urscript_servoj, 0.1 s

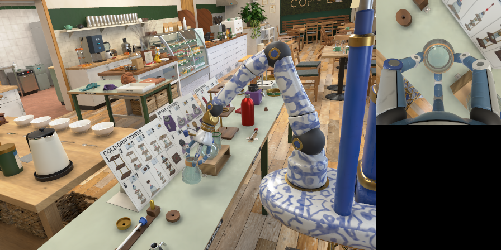R joints 40 20 40 121 19 27 53, 511 55 948, 31 35 -89, 34 -91 -24, 48, tips 0 -38 146, 31 21 146, -18 10 144. Torso joints 511. Base. Camera 5 980 1535, 46 -81 -36, -89 -45 -12
servoj([0.6903, 0.3539, 0.6996, 2.1131, 0.3288, 0.4685, 0.9300])
rq_move(169)
set_thumb([0.000, -0.038, 0.146])
set_index([0.031, 0.021, 0.146])
set_middle([-0.018, 0.010, 0.144])
set_torso([0.511])
set_base([0.000, 0.000, 0.0000])

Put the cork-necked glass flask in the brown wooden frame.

servoj([0.8743, 0.2410, 0.7769, 2.0948, 0.3994, 0.6211, 0.8889])
rq_move(196)
set_thumb([0.000, -0.025, 0.143])
set_index([0.016, 0.004, 0.139])
set_middle([-0.012, 0.007, 0.142])
